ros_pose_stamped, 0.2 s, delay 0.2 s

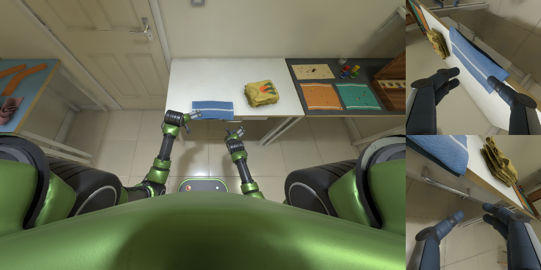R 502 -240 766, 76 -50 -41, -6 -69 73, 33, tips 0 -26 145, 12 24 147, -12 24 147. L 543 44 875, 55 -61 -56, 0 67 -74, 50, tips 0 34 145, 12 -33 147, -12 -33 147. Base. Head 0 66. Camera 91 0 1602, 41 0 -91, 0 -100 0
right_pose: {position: {x: 0.5016, y: -0.2396, z: 0.7655}, orientation: {x: 0.827, y: 0.141, z: 0.399, w: 0.370}}
right_gripper: {position: 0.0329}
right_thumb: {thumb_x: 0.0000, thumb_y: -0.0256, thumb_z: 0.1454}
right_index: {index_x: 0.0115, index_y: 0.0244, index_z: 0.1465}
right_middle: {middle_x: -0.0115, middle_y: 0.0243, middle_z: 0.1466}
left_pose: {position: {x: 0.5434, y: 0.0435, z: 0.8748}, orientation: {x: -0.117, y: 0.876, z: -0.386, w: 0.265}}
left_gripper: {position: 0.0496}
left_thumb: {thumb_x: 0.0000, thumb_y: 0.0339, thumb_z: 0.1455}
left_index: {index_x: 0.0115, index_y: -0.0327, index_z: 0.1470}
left_middle: {middle_x: -0.0115, middle_y: -0.0329, middle_z: 0.1466}
base: {forward: 0.0000, left: 0.0000, turn_left: 0.000}
head: {pan: -0.001, tilt: 1.152}

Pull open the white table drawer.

right_pose: {position: {x: 0.5038, y: -0.2405, z: 0.7393}, orientation: {x: 0.750, y: 0.290, z: 0.432, w: 0.409}}
right_gripper: {position: 0.0327}
right_thumb: {thumb_x: 0.0000, thumb_y: -0.0261, thumb_z: 0.1450}
right_index: {index_x: 0.0115, index_y: 0.0243, index_z: 0.1466}
right_middle: {middle_x: -0.0115, middle_y: 0.0242, middle_z: 0.1467}
left_pose: {position: {x: 0.5355, y: 0.0397, z: 0.8735}, orientation: {x: -0.288, y: 0.822, z: -0.397, w: 0.290}}
left_gripper: {position: 0.0497}
left_thumb: {thumb_x: 0.0000, thumb_y: 0.0342, thumb_z: 0.1455}
left_index: {index_x: 0.0115, index_y: -0.0324, index_z: 0.1469}
left_middle: {middle_x: -0.0115, middle_y: -0.0325, middle_z: 0.1466}
